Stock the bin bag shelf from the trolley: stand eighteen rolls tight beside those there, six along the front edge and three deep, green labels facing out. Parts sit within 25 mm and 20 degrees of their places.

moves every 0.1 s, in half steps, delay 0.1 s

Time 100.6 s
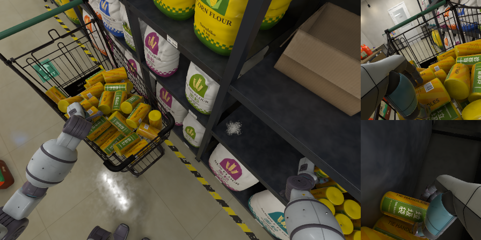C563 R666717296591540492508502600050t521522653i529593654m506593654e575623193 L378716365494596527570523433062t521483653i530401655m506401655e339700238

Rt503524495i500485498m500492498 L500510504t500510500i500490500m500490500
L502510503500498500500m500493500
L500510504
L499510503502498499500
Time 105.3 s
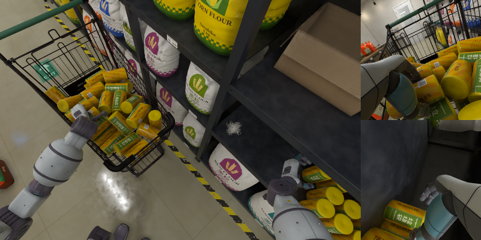C563 R638711288591540492507502600080t521507653i530608654m506609654e578614175 L378724368492596528574524438054t521479653i530405655m506404654e342700238

R389488429e499478437
R388484442499500503500 Lt503476495
R388470481502496508500
R389458521506490513500
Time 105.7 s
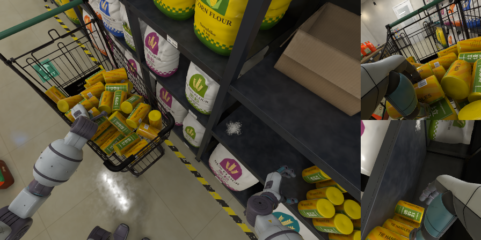C563 R617708276591541493507502600080t521507653i530608654m506609654e578611165 L378724368493596528574524438052t521479653i530407655m506406654e342700238

R390450546507488515500
R392450553508488516500e504488511 L498498501
R394448557509486518500 L499480498
R394446557509486518500 L501456495
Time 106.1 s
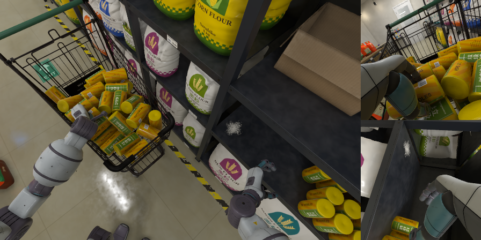C563 R594699283586551503499498600080t521507653i530608654m506609654e578608164 L378724368492596528574524438051t522478653i530407655m506406654e342700238

R393448555508486516500 L506428494
R395448554508486516500e504498530 L511406498e507498531
R396448556509486518500e505496535 L517388513499502498500e512494556
R395448559509486518500e503500540 L520386530497510495500e515490571
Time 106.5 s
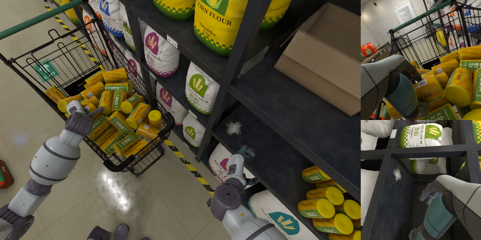C563 R568686296577561516488490599080t521507653i530608654m506609654e579607170 L379707367493596528574524438051t522478653i530407655m506406654e344700245

R396450556507486519500 L512404539494526487500e493486562
R395450554506486517500 L508424540492540479500e470484551
R394448552508486516500 L512434532492548475500
R393448555509486518500 L524438525490548471500t501478496
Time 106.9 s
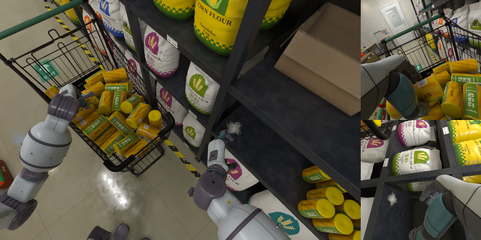C563 R547677307568569525480484597080t521507653i530608654m506609654e579608178 L382690374506597525564516425051t522478653i530407655m506406654e342697254

R396448556509486518500e496508563 L540440520489548470500
R398448555509484518500e494504567 L551440516489546470500
R398450555509484518500e492506568 L561440512488546468500
R396452556509486518500e489508574 L570442507487546466500
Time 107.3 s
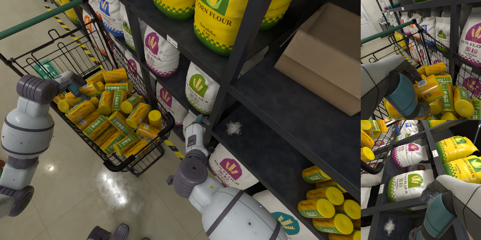C563 R524666319555575536473475593080t521507653i530608654m506609654e578610191 L391677378532594511536498407051t522478653i530407655m506406654e339694265

R396448556509486518500e485508579 L581442503485544467500
R395450554508486516500e482508579 L592444498484542465500
R397450553508484516500e478510579 L604446494481540465500
R396448556509484518500e476508580 L613446490481538465500
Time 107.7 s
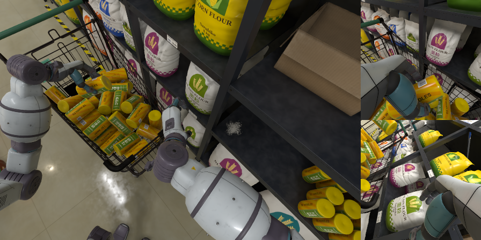C563 R501656331541579545467467588080t521507653i530608654m506609654e575612208 L409665377552584487502483401051t522478653i530407655m506406654e347690278

R398454555509486518500e471508580 L616454484481536469500
R398450555509486518500e467508581 L612456481482532471500e568482539
R398448555509486518500e466506579 L601460481484526474500e532480534
R400454551509486518500e462510577 L586472481488520479500e526488524
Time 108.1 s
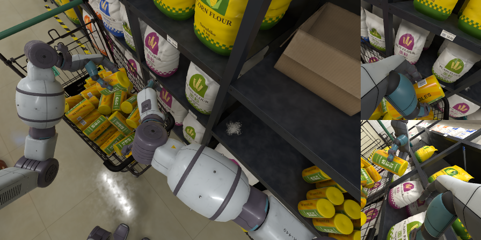C563 R478644343526581553463457583080t521507653i530608654m506609654e569613226 L433654373563568462472474408051t521478653i530407655m506406654e362686288

R409456546509486515500e463508567 L568478485490514483500e530490515
R423464539507488512500e466508556 L554484489492510486500e517492513
R442470532506492510500e472506543 L529490494e501494509
R458478523505494509500
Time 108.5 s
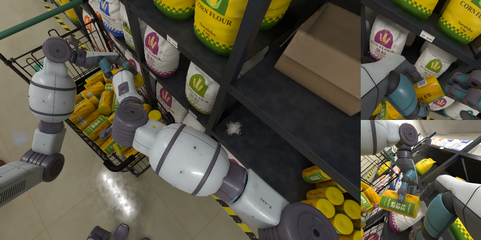C563 R458636353511580559461449577080t521507653i530608654m506609654e561614241 L448649370565556449457472414051t521478653i530407655m506406654e367683293

R477488512
R491498501501498502500
hold
hold
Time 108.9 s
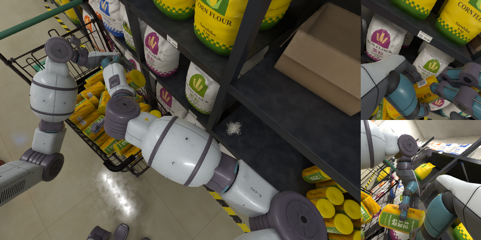C563 R451633356507579560461446575080t521507653i530608654m506609654e558615245 L449648370565556449457472414051t521478653i530407655m506406654e367683293

hold
hold
L498500501
R502500499
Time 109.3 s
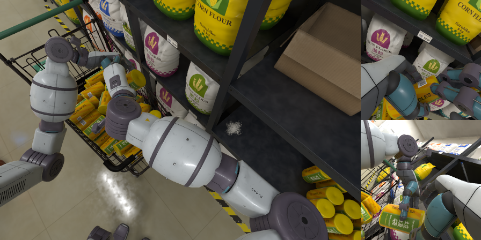C563 R452633356507579561461446575080t521507653i530608654m506609654e558615245 L449648370566556449457472414051t521478653i530407655m506406654e367683293

L500500500
hold
hold
R498504501t500501500i500499500
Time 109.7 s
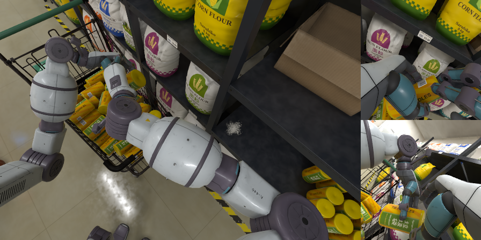C563 R452633356507579561461446575080t521507653i530608654m506609654e558615245 L449648370566556449457472414051t521478653i530407655m506406654e367683293

R498516508502498499500m500499500
R496528516502496499500
R498540524502494499500
R499544529m500499500
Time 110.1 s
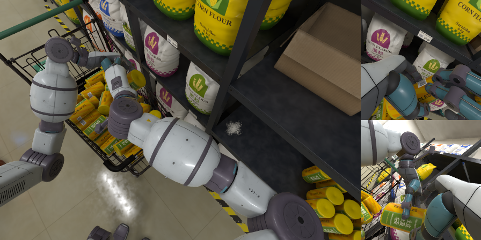C563 R451638359506579561459446573079t521508653i530607654m506608654e557619245 L449648370566556449457472414051t521478653i530407655m506406654e367683293

R500544531e489522504
R499540529e488518507
R501530525e491516505
R501524518e492514502
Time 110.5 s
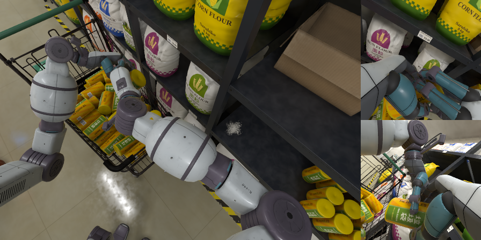C563 R451646365505579562458446573079t521508653i530607654m506607654e554623246 L449649370566556449457472414051t521478653i530407655m506406654e367683293

R501512509e497508499
Re499502498
hold
R500500500
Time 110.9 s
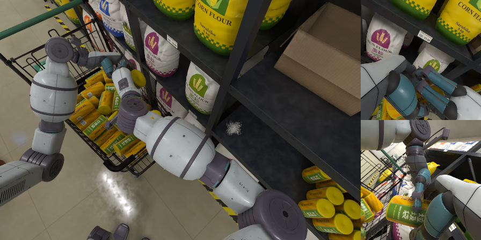C563 R451648367505578562458446573079t521508653i530607654m506607654e553624246 L449648370566556449457472414051t521478653i530407655m506406654e367683293

R500500500t500502500i500497500m500498500
Rt500506500i500494500m500495500
Rm500495500
Rt500505500i500495500m500495500
Rt500504500i500500501m500495500
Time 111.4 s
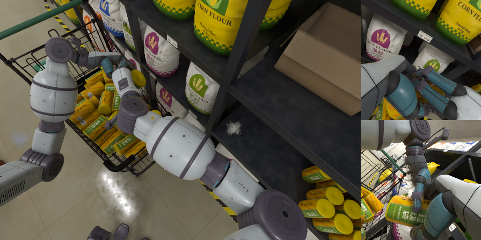C563 R451648367505578562458446573069t522513653i530603654m506602654e553624246 L449648370566556449457472414051t521478653i530407655m506406654e367683293

Rt500499500m500495500
Rm500495500
Rt500501500i500500499m500500499
Rt500510499i500495499m500498499
Rt501520498i500489499m500495499
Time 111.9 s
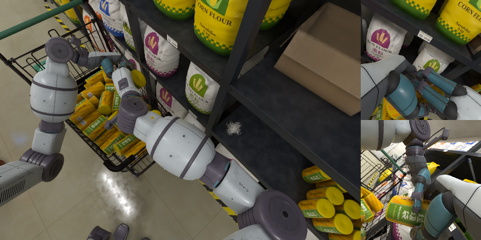C563 R451648367505578562458446573068t522513653i530603655m506599654e553624246 L449648370566556449457472414051t521478653i530407655m506406654e367683293

Rt501525497i500485499m500492499
Rt501522498m500492499
Rt502524497i500484499m500490499
Ri500484498m500490498
Rt502523496i500484498
